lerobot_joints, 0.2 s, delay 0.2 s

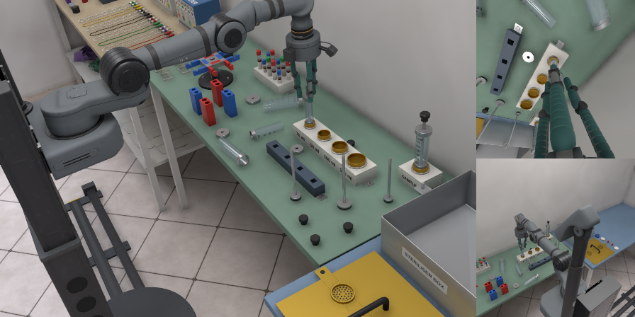R joints 14 -14 81 15 -31 100 165, 742 -43 163, 2 0 -100, 28 96 0, 36. Torso joints 861. Base. Camera -51 -1293 1069, 31 73 -60, 87 -48 -13
{"j1.pos": 14.1, "j2.pos": -13.7, "j3.pos": 81.1, "j4.pos": 14.9, "j5.pos": -30.8, "j6.pos": 99.7, "j7.pos": 165.1, "grip.pos": 28, "t1.pos": 860.8, "forward.pos": 0.0, "left.pos": 0.0, "turn_left.pos": 0.0}

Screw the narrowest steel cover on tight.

{"j1.pos": 11.5, "j2.pos": -10.2, "j3.pos": 80.1, "j4.pos": 16.6, "j5.pos": -30.5, "j6.pos": 98.9, "j7.pos": 158.1, "grip.pos": 33, "t1.pos": 860.9, "forward.pos": 0.0, "left.pos": 0.0, "turn_left.pos": 0.0}
